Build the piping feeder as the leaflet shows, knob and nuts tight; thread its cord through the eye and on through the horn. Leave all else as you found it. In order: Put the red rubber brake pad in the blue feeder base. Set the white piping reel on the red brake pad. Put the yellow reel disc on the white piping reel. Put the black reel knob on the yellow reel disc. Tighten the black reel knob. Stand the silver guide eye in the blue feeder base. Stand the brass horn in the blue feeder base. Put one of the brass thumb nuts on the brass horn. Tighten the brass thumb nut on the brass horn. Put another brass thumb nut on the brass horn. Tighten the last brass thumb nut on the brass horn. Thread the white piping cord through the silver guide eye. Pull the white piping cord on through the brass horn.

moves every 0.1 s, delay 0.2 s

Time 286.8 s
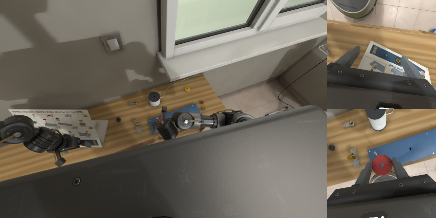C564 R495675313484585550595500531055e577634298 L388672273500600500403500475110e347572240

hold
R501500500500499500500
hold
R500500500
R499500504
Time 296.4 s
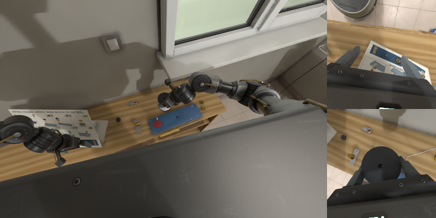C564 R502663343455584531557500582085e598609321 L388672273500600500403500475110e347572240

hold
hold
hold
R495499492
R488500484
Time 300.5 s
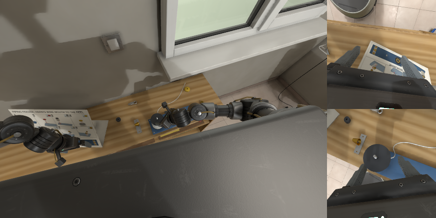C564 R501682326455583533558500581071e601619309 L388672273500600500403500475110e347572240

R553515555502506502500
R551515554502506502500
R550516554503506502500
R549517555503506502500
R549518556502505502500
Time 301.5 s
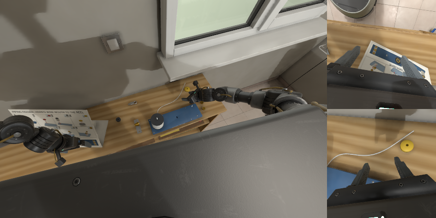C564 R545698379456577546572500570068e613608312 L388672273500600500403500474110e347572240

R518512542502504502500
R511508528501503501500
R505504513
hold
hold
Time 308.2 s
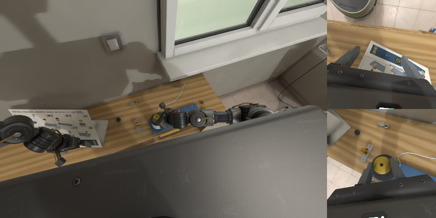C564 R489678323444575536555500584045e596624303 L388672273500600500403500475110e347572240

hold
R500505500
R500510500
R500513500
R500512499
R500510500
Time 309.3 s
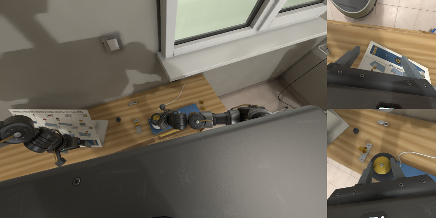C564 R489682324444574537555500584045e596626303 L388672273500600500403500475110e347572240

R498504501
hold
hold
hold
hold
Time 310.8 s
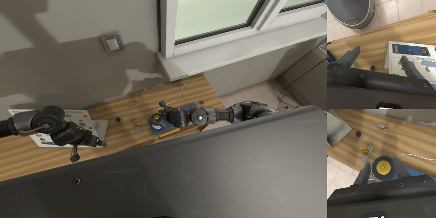C564 R489673323444575536555500584060e597623305 L410673280500600500401500516110e357580263

hold
hold
hold
B500500498
B500500493
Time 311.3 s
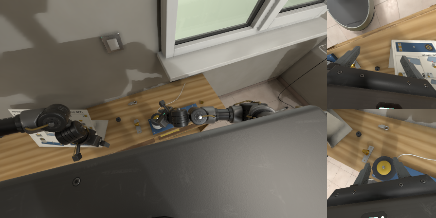C564 R489673323444575536555500584060e597623305 L412673281500600500402500520110e358580264

B499500485
B498500477
L501499501500501500500 B498500469
B497500462
R501500500 B497500454
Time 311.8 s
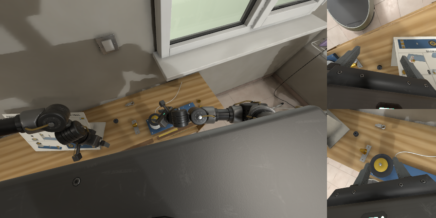C564 R489673323444575536555500584060e597623305 L412673281500600500402500520110e358580264

B496500447
L501500500 B496500441
R501500500 B495500435
L501500500 B495500429
B495500425
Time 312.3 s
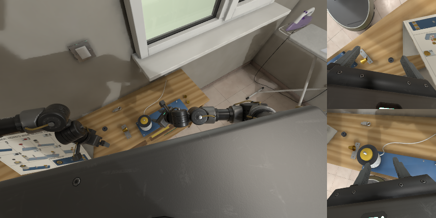C564 R489674323444575536555500584060e597623305 L412673281500600500402500520110e359580264

B495500421
B494500417
B494500415
B494500412
B494500411
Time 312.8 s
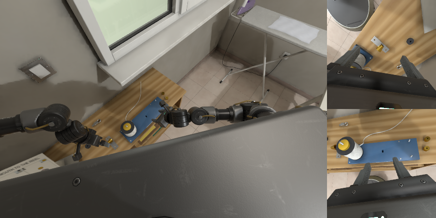C564 R489674323444575536555500584060e595623308 L412673281500600500402500520110e357580260

R501500500 L500500501 B493500409
B493500410
B493500410
B494500412
B494500414
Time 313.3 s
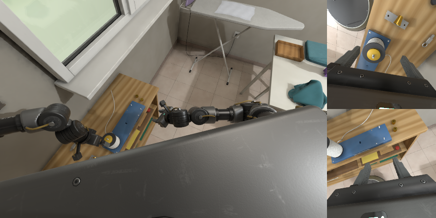C564 R490674323444575536555500584060e597623305 L412673281500600500402500521110e358580264

B494500418
B494500422
B495500426
R499500499 B495500430
L500500499 B495500436
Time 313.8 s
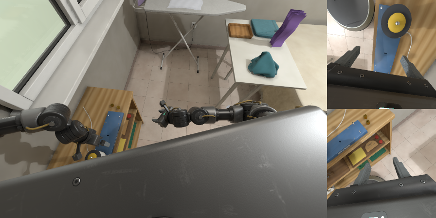C564 R490674323444575536555500584060e597623305 L412673281500600500402500520110e358580264

B495500443
B496500450
B497500457
B498500464
R499500500 B498500472
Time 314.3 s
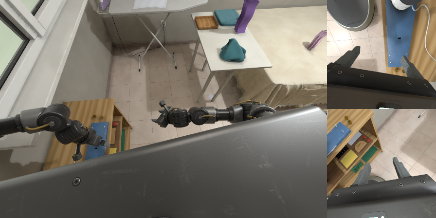C564 R489674323444575536555500584060e597623305 L412673281500600500402500520110e358580264

L499500500 B498500481
L499500499 B499500488
R499499499 B501500495
B509500500
L500500500 B522500502
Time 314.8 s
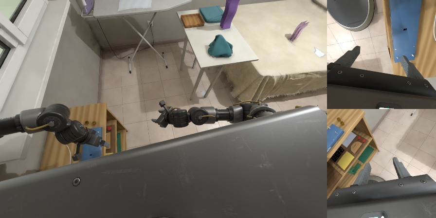C564 R489674323444575536555500584060e597623305 L412673281500600500402500521110e358580264

B537500502
B549500503
B559500504
B564500503
B566501502
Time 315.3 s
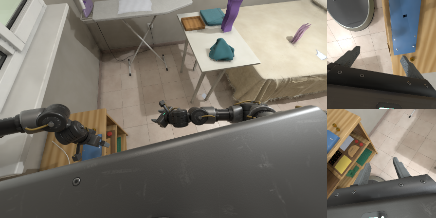C564 R489673323444575536555500584060e597623305 L412673281500600500402500520110e358580264

B564501502
B558500501
B550500498
B538500499
B525500501
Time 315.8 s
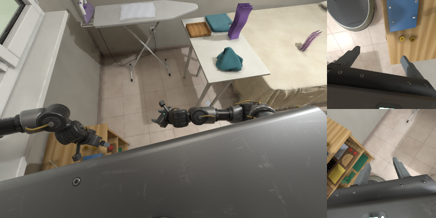C564 R489674322444575536555500584060e597623304 L412673280500600500402500520110e359580263

B511500502
B503500508
B501500516
B502500518
B501500511
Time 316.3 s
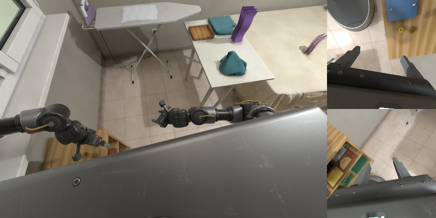C564 R489673323444575536554500584060e596623306 L412673281500600500402500520110e358580265

B500500503
B500500501
B500500503
B501500505
L499500500 B501500507
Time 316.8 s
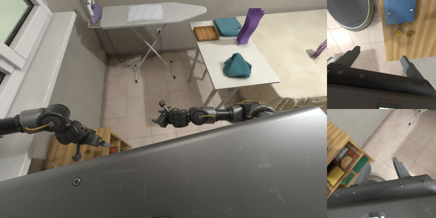C564 R489673323444575536555500584060e597623305 L412673281500600500402500520110e358580264

B501500509
B501500511
B502500512
B502500513
R500500500 B501500514
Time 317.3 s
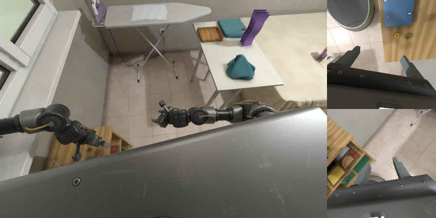C564 R489673323444575536555500584060e597623305 L412673281500600500402500521110e358580264

B501500515
B502500516
B503500517
B502500518
B502500518
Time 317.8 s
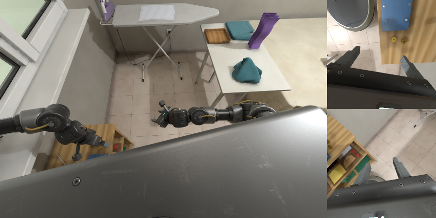C564 R489673323444575536555500584060e597623305 L412673281500600500402500520110e358580264

B502500518
B503500518
B503500519
B502500519
B502500519
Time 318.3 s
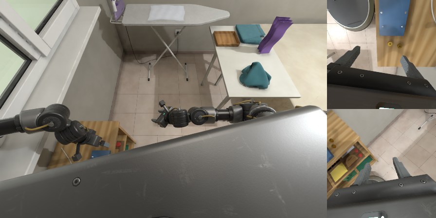C564 R489673323444575536555500584060e597623305 L412673281500600500402500520110e358580264

B502500518
B503500518
B502500517
B502500517
B502500516
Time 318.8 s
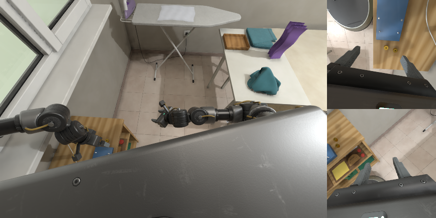C564 R489673323444575536555500584060e597623305 L412673281500600500402500520110e358580264

B502500515
B502500514
B501500513
B501500511
B501500509
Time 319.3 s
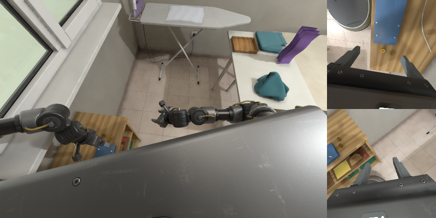C564 R489674323444575536555500584060e597623305 L412673281500600500402500520110e358580264

B501500508
B501500507
B501500506
hold
B500500502
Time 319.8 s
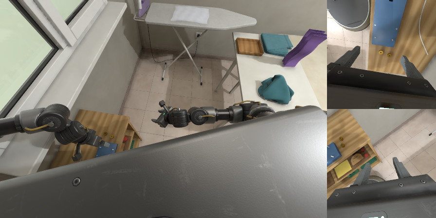C564 R489673323444575536555500584060e597623305 L412673281500600500402500520110e358580264

hold
hold
hold
hold
hold
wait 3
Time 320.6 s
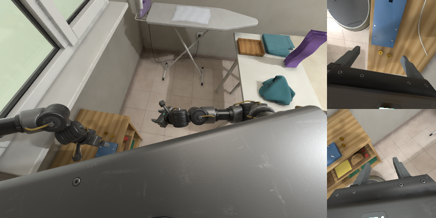C564 R489674323444575536555500584060e597623305 L412673281500600500402500520110e358580264

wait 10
L510500502500502500460
L522501506500505500460
L542502511500509500460e533507546
L556503515500511500465e549505561
L567503518500513500500e564499572
L569503518500514500500e570501564
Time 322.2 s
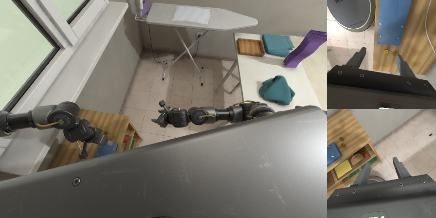C564 R489673323444575536555500584060e597623305 L422673284500600500404500528073e364582272

L565502517500513500500e568505550
L558502514500512500500e562503539
L543501510500509500500e549496529
L528501507500506500500e534493520
L513501504500503500500
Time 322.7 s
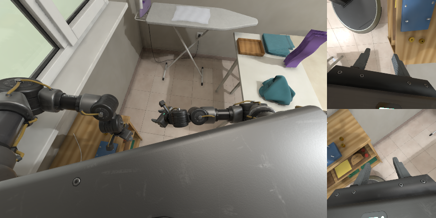C564 R489673323444575536555500584060e597623305 L453675292500600500412500548060e397583302

hold
L500500500
hold
hold
B500500502
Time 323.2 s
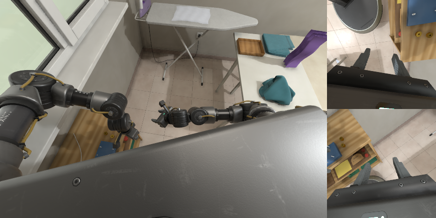C564 R489673323444575536555500584060e597623305 L456675293500600500413500550060e402582304

B501500509
B502500520
B504500532
R498500500 L498500500 B505500543
R498500500 B506500552
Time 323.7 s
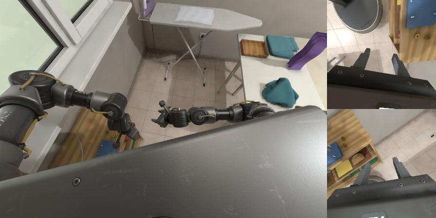C564 R489673323444575536555500584060e596623305 L456675293500600500413500550060e401582304

B506500560
B507500568
B508501575
L499500499 B509501580
R498500500 B509501582
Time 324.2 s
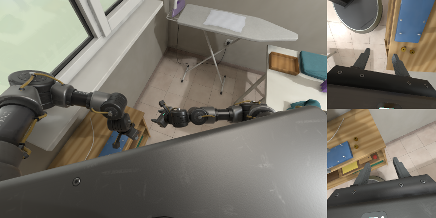C564 R489673323444575536555500584060e596623305 L456675293500600500413500550060e401582304

B509501583
B509501585
B509501584
B509501581
B508501578
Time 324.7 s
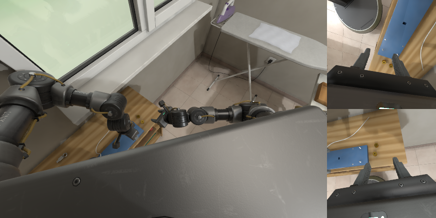C564 R488673323444575536555500584060e596623305 L456675293500600500413500550060e401582304

B508501572
B507501564
B506501557
B505500548
R502500499 B504500539
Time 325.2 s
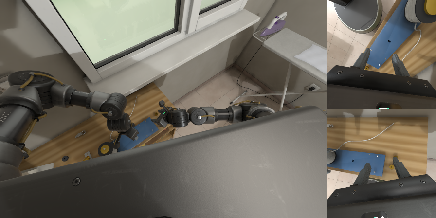C564 R489673323444575536555500584060e596623305 L456675293500600500413500550060e401582304

B503500528
L501500500 B502500517
R501499500
hold
L501499501
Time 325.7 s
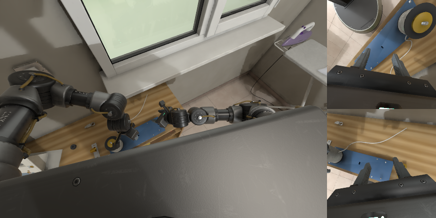C564 R489674323444575536555500584060e597623305 L456675293500600500413500550060e401582304

hold
R500500500
hold
hold
L491500496500500500492
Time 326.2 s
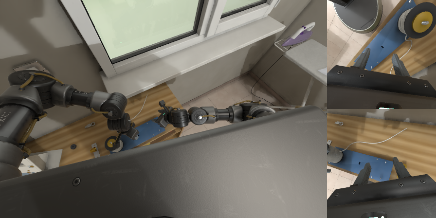C564 R489673323444575536555500584060e597623305 L456675293500600500413500550060e401582304

L480499490
L461499482
L447499476
L437501474500499500500
L434503475e432492449
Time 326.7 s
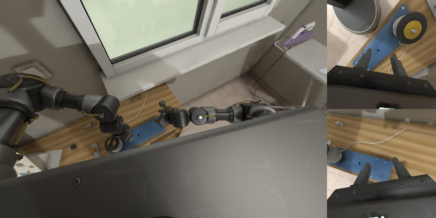C564 R489673323444575536555500584060e596623305 L444674287500600500413500550052e389581297

L432506479500499500500e434489441
L431509484500499500500e438486435
L431512488500498500500
L431514491500498500500
L431517495500498500500
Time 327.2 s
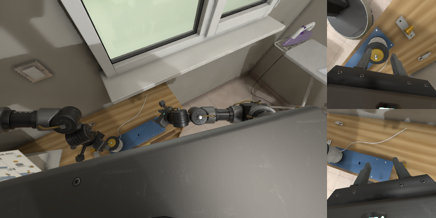C564 R489673323444575536554500584060e597623305 L413677278500600500413500548052e360576270

L431519498500498500500e476490450
L432522503e484491463
L433524506501498500500e490495474
L434526509501498500500
L436528510500497500500
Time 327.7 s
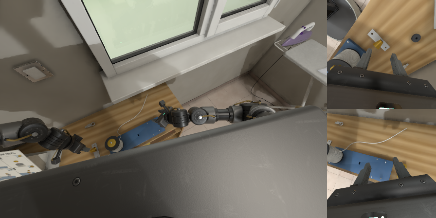C564 R489673323444575536555500584060e597623305 L382687277500600500411500546052e349572248

L442527512500497500500
L450526511500497501500
L464520507501497501500
L477515501
L489507500
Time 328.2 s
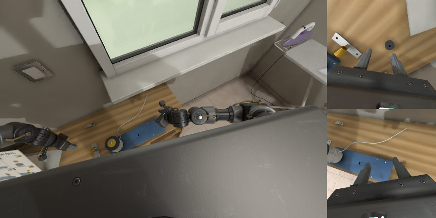C564 R489673323444575536555500584060e597623305 L356699281500600500409500542052e351577248

L496503499
hold
hold
L499508500
L498516501
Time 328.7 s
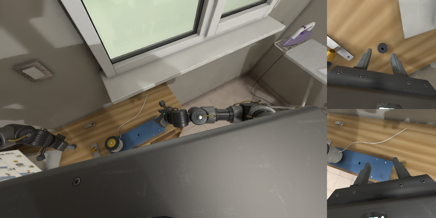C564 R489673323444575536555500584060e597623305 L353701281500600501409500541052e351578248

L498524500e510517511
L498525501
L499522500
L500516501500499500500
L500510500
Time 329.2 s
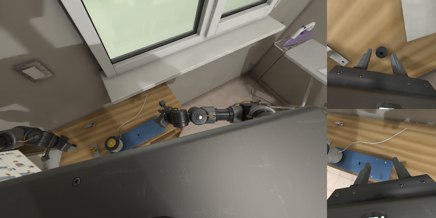C564 R489673323444575536555500584060e597623305 L352711281500600500409500541052e355585252

L500505500
L500503500
hold
hold
hold
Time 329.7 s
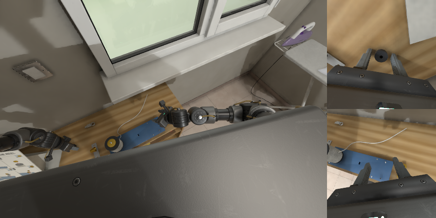C564 R489673323444575536555500584060e597623305 L352714281500600500408500540052e357588253

L500499500500500500460
L500499499500500500460
L500500499500500500460
L500500500500500500460
L500500500500500500468
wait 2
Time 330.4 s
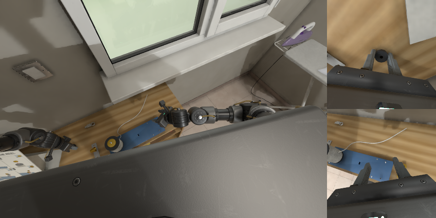C564 R489673323444575536555500584060e597623305 L352713281500600500408500540032e357588253

hold
L504492504
L510484509500499500500
L526477522500496500500
L541477532500493500500e503488519
L555475535500491500500
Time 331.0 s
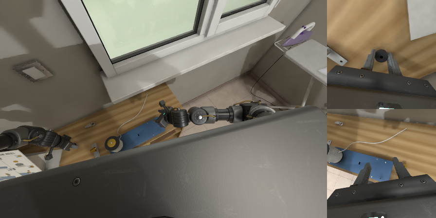C564 R489673323444575536555500584060e597623305 L356709284500600501408500538032e356585253

L561473530499491500500
L566470520499490500500
L566468510500491500500e507492520
L567467500500491500500
L566467493500491500500
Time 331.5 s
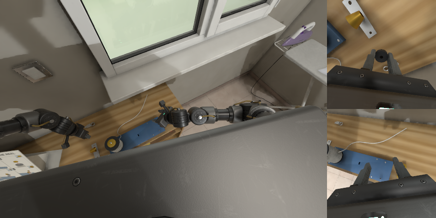C564 R489673323444575536555500584060e597623305 L383696297500600500403499524032e358581263

L566468488499490499500
L565468486499490499500e516499526
L560470484499491500500e521500531
L554473484500492500500e524500533
L541480488500493500500
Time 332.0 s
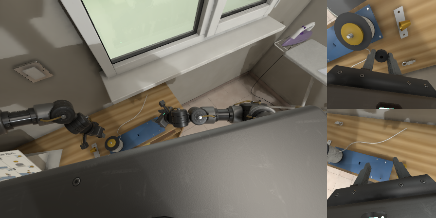C564 R489673323444575536555500584060e597623305 L413681292500600500400500509032e364580274

L527487492
L513494496499497500500
hold
hold
L500500500
